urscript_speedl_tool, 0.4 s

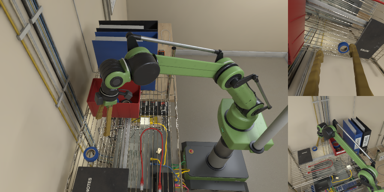R -167 709 434, -25 95 -17, 48 -3 -88, 77. Camera 2223, 0 77 63, 100 0 0

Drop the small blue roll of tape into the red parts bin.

speedl(in_tool([-0.114, 0.055, 0.174, -0.12, -0.28, -0.49]), a=5)
rq_move(52)
